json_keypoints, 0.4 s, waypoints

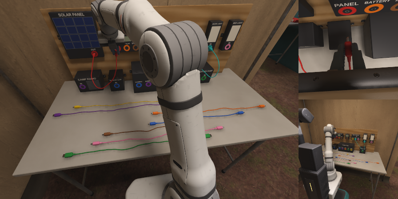R 668 219 268, 50 0 -87, 1 -100 1, 13. Base. Head -8 44. Camera 5 138 550, 71 -10 -70, -14 -99 0
{"arm": {"points": [607.8, 218.9, 371.7, 667.7, 235.0, 267.7, 667.9, 202.3, 267.9]}, "base": [0.0, 0.0, 0.000], "head": [-0.141, 0.769]}

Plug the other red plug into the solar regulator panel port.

{"arm": {"points": [650.1, 215.9, 370.7, 710.0, 225.5, 266.7, 710.0, 205.5, 266.8]}}
